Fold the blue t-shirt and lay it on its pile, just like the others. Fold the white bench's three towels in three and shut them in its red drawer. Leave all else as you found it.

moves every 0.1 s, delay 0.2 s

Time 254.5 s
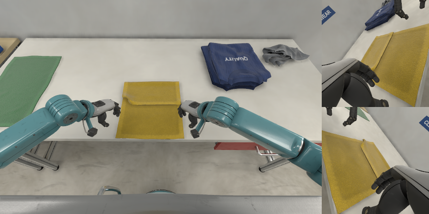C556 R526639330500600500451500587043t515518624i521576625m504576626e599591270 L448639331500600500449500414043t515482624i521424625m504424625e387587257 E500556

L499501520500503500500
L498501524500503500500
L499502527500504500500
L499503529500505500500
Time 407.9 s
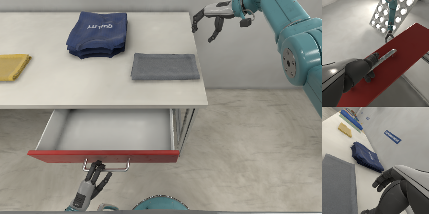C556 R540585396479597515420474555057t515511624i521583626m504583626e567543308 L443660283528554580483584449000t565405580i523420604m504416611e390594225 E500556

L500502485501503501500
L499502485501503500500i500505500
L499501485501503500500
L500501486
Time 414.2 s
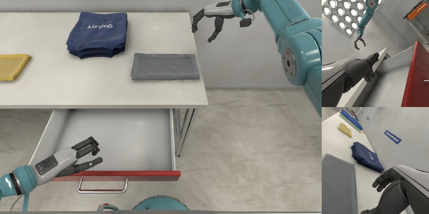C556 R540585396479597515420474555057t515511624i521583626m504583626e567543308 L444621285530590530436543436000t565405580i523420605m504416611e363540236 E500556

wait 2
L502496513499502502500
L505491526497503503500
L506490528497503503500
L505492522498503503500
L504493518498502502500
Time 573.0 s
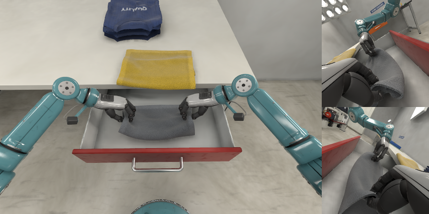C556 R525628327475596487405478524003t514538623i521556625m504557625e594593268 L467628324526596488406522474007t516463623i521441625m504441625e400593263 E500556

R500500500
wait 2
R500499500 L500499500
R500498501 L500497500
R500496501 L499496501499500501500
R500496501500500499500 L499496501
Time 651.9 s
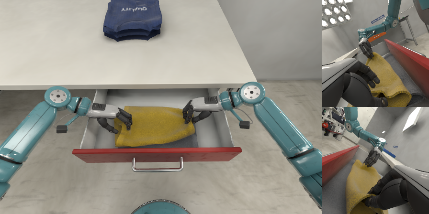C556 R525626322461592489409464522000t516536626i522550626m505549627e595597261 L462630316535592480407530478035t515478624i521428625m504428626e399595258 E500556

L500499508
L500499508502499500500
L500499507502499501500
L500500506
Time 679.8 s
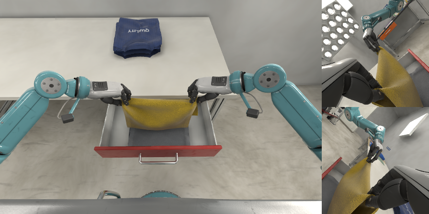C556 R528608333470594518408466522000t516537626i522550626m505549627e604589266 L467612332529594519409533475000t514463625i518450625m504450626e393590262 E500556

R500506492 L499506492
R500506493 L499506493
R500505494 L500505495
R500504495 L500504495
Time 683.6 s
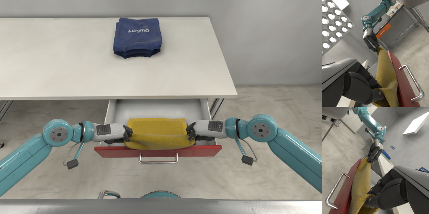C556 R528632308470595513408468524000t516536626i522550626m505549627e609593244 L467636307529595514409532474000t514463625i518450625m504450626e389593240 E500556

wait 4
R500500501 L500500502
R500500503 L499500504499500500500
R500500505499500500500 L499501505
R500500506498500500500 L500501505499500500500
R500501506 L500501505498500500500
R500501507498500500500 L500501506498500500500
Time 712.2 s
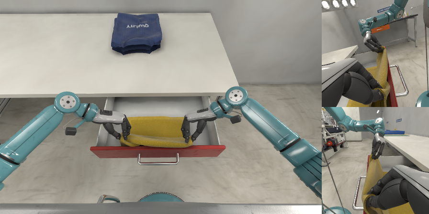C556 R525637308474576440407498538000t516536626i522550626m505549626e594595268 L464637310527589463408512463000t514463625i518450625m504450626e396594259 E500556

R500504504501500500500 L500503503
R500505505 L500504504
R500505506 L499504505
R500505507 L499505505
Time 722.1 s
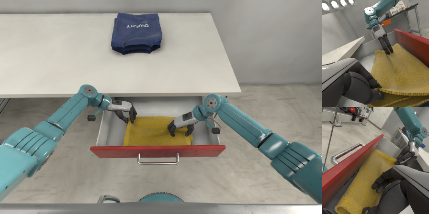C556 R521661325496599487400497506045t515517624i521577625m504577625e583597274 L464659339527593476407518468000t514463625i518450625m504450626e419592282 E500556

R500500511
R500500511501500500500
R500500512
R500499512501500500500
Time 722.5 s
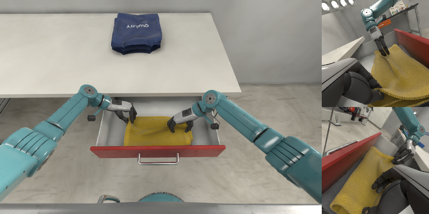C556 R521661330496599488400497506045t515517624i521577625m504577625e580595278 L464659339527593476407518468000t514463625i518450625m504450626e419592282 E500556

R500499511
R500500509501500500500
R500499508501501500500
R500497506
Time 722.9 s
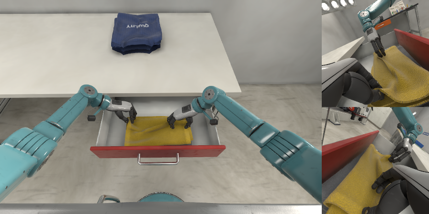C556 R521661334496599489400497506045t515517624i521577625m504577625e577594281 L464659339527593476407518468000t514463625i518450625m504450626e419592282 E500556

R500496504
R501495504
R501494503500501501500
R501493502
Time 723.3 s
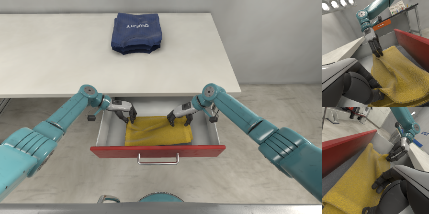C556 R521660337496599489400497507045t515517624i521577625m504577625e576593282 L464659339527593476407518468000t514463625i518450625m504450626e419592282 E500556

R500494501
R500494502
R500495502
R501495501
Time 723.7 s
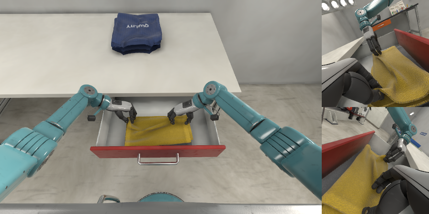C556 R521657338495599489400496508045t515517624i521577625m504577625e577593283 L464659339527593476407518468000t514463625i518450625m504450626e419592282 E500556

R501496500
R500496500500501500500
hold
R500499500
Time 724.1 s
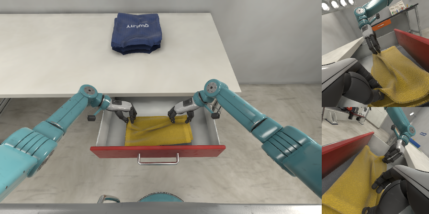C556 R521655338495599490400496508045t515517624i521577625m504577625e577592283 L464659339527593476407518468000t514463625i518450625m504450626e419592282 E500556

hold
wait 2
R503499501501501502500t500499500
R507497503501502503500i500501500m500501500
R512496505500503504500
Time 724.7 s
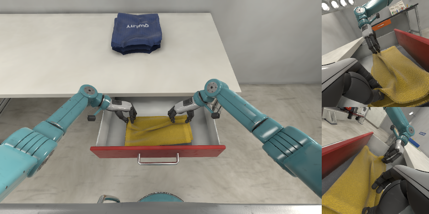C556 R521655338495599490400496509045t515517624i521577625m504577625e578592283 L464659339527593476407518468000t514463625i518450625m504450626e419592282 E500556

R515496507500503506500t500499500i500501500
R516498509502504507500i500501500
R516500511503505508500
R515504511503505507500
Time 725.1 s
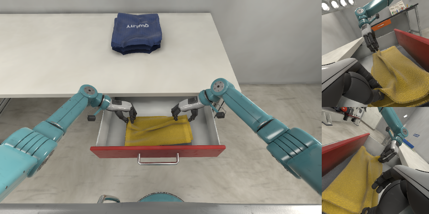C556 R525653340488599491401490512046t515516624i521578625m504578625e581592281 L464659339527593476407518468000t514463625i518450625m504450626e419592282 E500556

R512506511503504506500
R509506508502503505500
R506505506502502503500
hold
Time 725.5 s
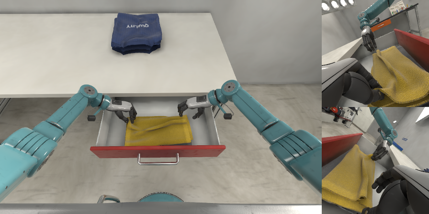C556 R532655345477597496404478518047t515516624i521578625m504578625e581592281 L464659339527593476407518468000t514463625i518450625m504450626e419592282 E500556

hold
R500500500500500500500
R500500500
hold
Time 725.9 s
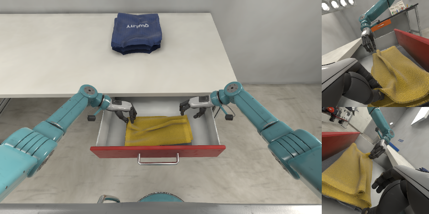C556 R533656347475597498405476519047t515516624i521578625m504578625e581592281 L464659339527593476407518468000t514463625i518450625m504450626e419592282 E500556

R499501501
R500502501
R500503501
R500503501i500499500m500499500
R499504501
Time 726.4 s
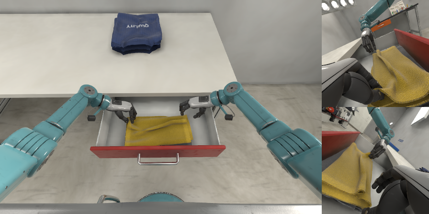C556 R533656347475597498405476519047t515516624i521578625m504578625e580592282 L464659339527593476407518468000t514463625i518450625m504450626e419592282 E500556

R499504501501499500500t501501500m500499500
R499505501
R498505501
R498506501t500505500i500497500m500498500
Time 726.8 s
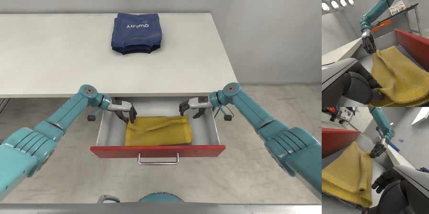C556 R532658347475597498405475518046t515516624i521577625m504577625e578592283 L464659339527593476407518468000t514463625i518450625m504450626e419592282 E500556

R498506501501499500500t500501500i500499500m500499500
R497505501
R495505500
R493505500t500499500
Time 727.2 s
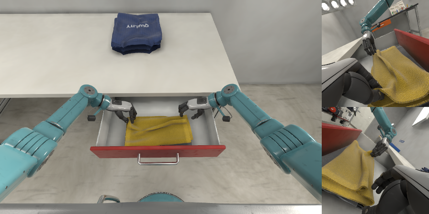C556 R531661348475597499405475517043t515518624i521576625m504576625e576591284 L464659339527593476407518468000t514463625i518450625m504450626e419592282 E500556

R492504500
R492502500
R493500500
R493500500
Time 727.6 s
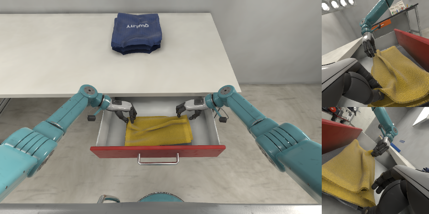C556 R528662348475597499405475517044t515517624i521576625m504576625e574591285 L464659339527593476407518468000t514463625i518450625m504450626e419592282 E500556

R493500500
R494500499
R494500499
R495501500
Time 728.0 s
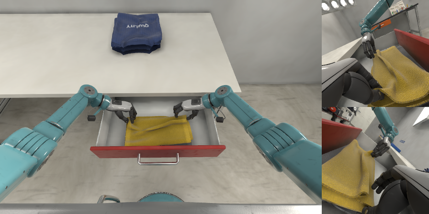C556 R525662348475597499405475517044t515517624i521576625m504576625e572592285 L464659339527593476407518468000t514463625i518450625m504450626e419592282 E500556

R495500500
R496500500
R496500500
R497500500
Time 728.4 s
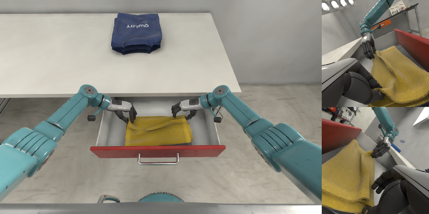C556 R523662348475597499405475517044t515517624i521576625m504576625e571592285 L464659339527593476407518468000t514463625i518450625m504450626e419592282 E500556

R498500500
hold
hold
hold
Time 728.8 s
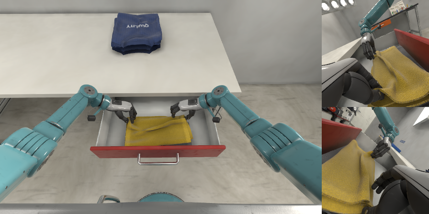C556 R522662348475597499405475517044t515517624i521576625m504576625e570592285 L464659339527593476407518468000t514463625i518450625m504450626e419592282 E500556

R501500500
R503500500
R505500500
R506500500
R508499500
R509499500
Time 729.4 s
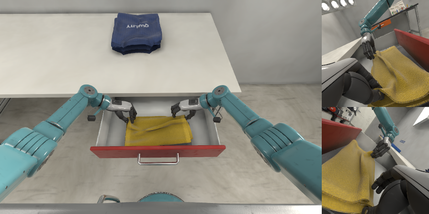C556 R523662348475597499405475517044t515517624i521576625m504576625e571592285 L464659339527593476407518468000t514463625i518450625m504450626e419592282 E500556

R509499500
R509498500
R508497500
R506497500
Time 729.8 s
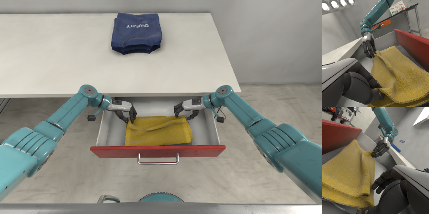C556 R527662348475597499405475517044t515517624i521576625m504576625e574592284 L464659339527593476407518468000t514463625i518450625m504450626e419592282 E500556

R504497500
R504498500
hold
hold
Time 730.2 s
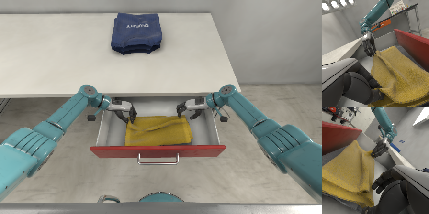C556 R529661348475597499405475517044t515517624i521576625m504576625e575592284 L464659339527593476407518468000t514463625i518450625m504450626e419592282 E500556

hold
R499500501
R498500501501499498500
R497500501501498496500
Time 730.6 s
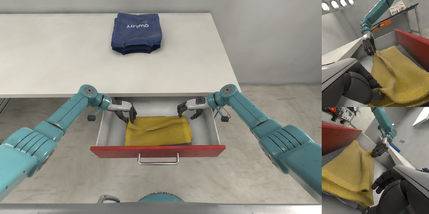C556 R530660348475597499405475517044t515517624i521576625m504576625e575592284 L464659339527593476407518468000t514463625i518450625m504450626e419592282 E500556

R496501500502497495500
R496503500502496495500
R497504500502496494500
R498505500501497494500
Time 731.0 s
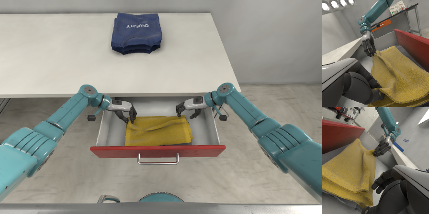C556 R529661348480598500403480513044t515517624i521576625m504576625e575592284 L464659339527593476407518468000t514463625i518450625m504450626e419592282 E500556

R498506500500498494500
R499505500500499495500
R499504500500500496500
R500503500
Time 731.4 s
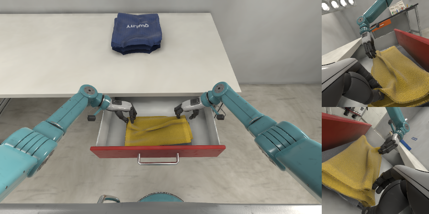C556 R528663348489599501401489509044t515517624i521576625m504576625e573591286 L464659339527593476407518468000t514463625i518450625m504450626e419592282 E500556

hold
hold
hold
R501500500500500504500
R501500501501500507500t500502500i500498500m500498500
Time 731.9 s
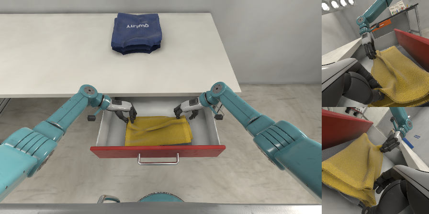C556 R528664348491600501401491509044t515517624i521576625m504576625e572591286 L464659339527593476407518468000t514463625i518450625m504450626e419592282 E500556

R500500501t500504500i500497500m500499500
R498500500500500503500t500502500i500498500m500498500
R497500500t500502500
R498500500500500502500t500506499i500496499m500497499
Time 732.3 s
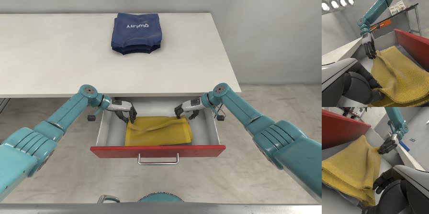C556 R528664348485599502402485509040t515519624i521574625m504575625e571591286 L464659339527593476407518468000t514463625i518450625m504450626e419592282 E500556

R498500500t500503500i500496500m500496500
R498500500500500502500t500503500i500498500m500499500
R498500500500500502500t500500501m500499501
R498500500500500503500t500503500i500496500m500496500
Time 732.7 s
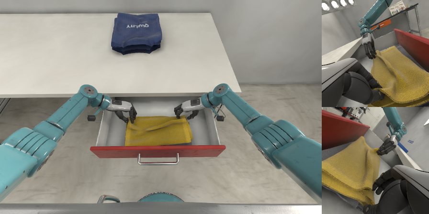C556 R527664348482598501402482509033t515523624i521571625m504572625e571591286 L464659339527593476407518468000t514463625i518450625m504450626e419592282 E500556

R498501500501500503500t500504500
R498501500501500503500t500505500m500495500
R498501500500500504500t500502500m500498500
R498500501500500504500t500505499i500497500m500498500
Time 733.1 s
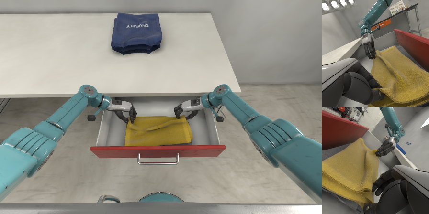C556 R526664348478598502403478509028t515525624i521568625m504569625e570590287 L464659339527593476407518468000t514463625i518450625m504450626e419592282 E500556

R498500501501500505500t501511497i500492498m500496499
R499500500501500505500t501515495i500490497m500495498
Rm500495499
Rt500507498m500497499
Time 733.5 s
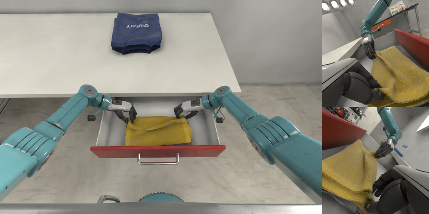C556 R525664349473596503404472509018t516531623i521564625m504565625e568589289 L464659339527593476407518468000t514463625i518450625m504450626e419592282 E500556

Ri500497500
Rt500505499
Ri500495499m500498500
Rt500505499
Rt500504499i499496499
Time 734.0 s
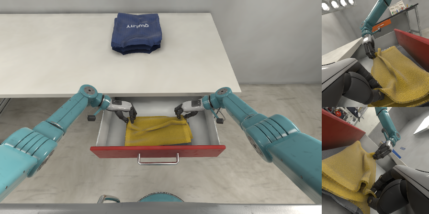C556 R525664349470595503405470509004t516540621i521558624m504560624e567588289 L464659339527593476407518468000t514463625i518450625m504450626e419592282 E500556

Rt500505499i499495499m500497500
R500499500t500507498i499494498m500497499
R499498500m500497499
R499498500t501508497i500493498m500497499
R499498500
hold
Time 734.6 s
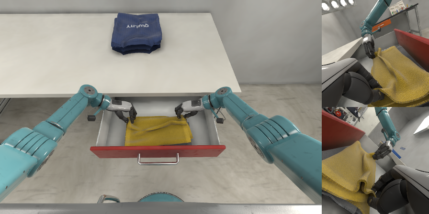C556 R525664349470595503405470509003t516540622i520558624m504558624e567589289 L464659339527593476407518468000t514463625i518450625m504450626e419592282 E500556

hold
Rt500509497m500497499
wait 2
Ri500493498
hold
R500499500499501500500 L500500500501500500500
Ri499492497
R500499500498501500500
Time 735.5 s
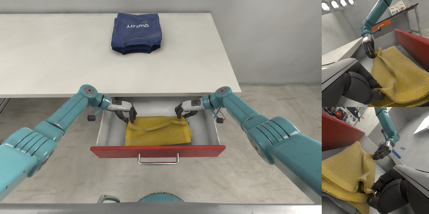C556 R525663349470595503405470509002t516540622i521557625m504557624e568589288 L464659339527593476407518468000t514463625i518450625m504450626e419592282 E500556

R500498500498501499500
R500497499497502499500 L499499500500501500500
R500497498497502499500 L499499499
R500496498497502500500 L500499499
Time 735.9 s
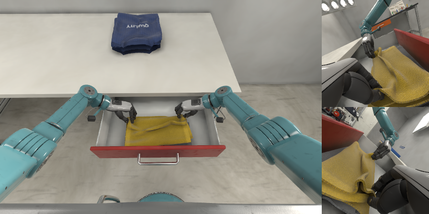C556 R525663349470596501405471511002t516540622i521557624m504557623e568590288 L464659339527594477407519468000t514463625i518450625m504450626e419593281 E500556

R500496497496503499500 L500499498501501500500
R500495496496503499500e511502495 L500498498
R500494496495503499500e512502495 L499497497500501500500
R500494495495504499500e511503494 L499497497500501499500
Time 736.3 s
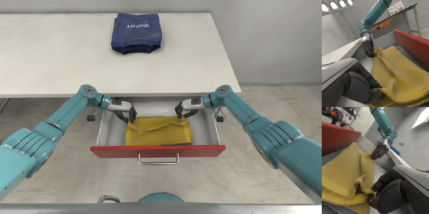C556 R525661347472596497405473516002t516540622i521557624m504557623e571591286 L464658339526594477407519470000t514463625i518450625m504450626e418593281 E500556

R500494493495503499500e510504492 L500497497
R500492493496502500500 L501495497501500500500
R500492492496501500500 L500495495
R500492491496501500500 L500495495501500500500
